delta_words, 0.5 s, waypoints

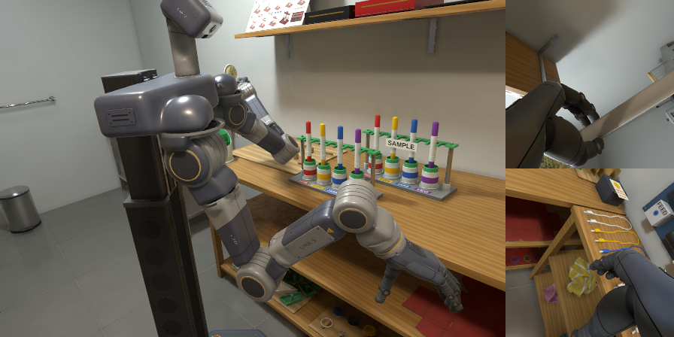R 258 471 488, 0 100 0, 100 0 -7, 96, tips 15 -12 123, 21 106 124, 4 106 125, -13 107 122, -28 104 102. L -115 202 1606, -73 -2 69, -69 5 -73, 21, tips 15 -28 124, 24 -64 125, 6 -64 126, -10 -42 56, -22 -42 51. Base. Camera 602, -3 36 93, 100 9 0

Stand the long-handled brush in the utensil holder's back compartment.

R right 0 L left 89 up 39 away 114 tipaway 5 tipleft 5 close 14t501482494i499509497m500510496r500500500l501500500 B500500500
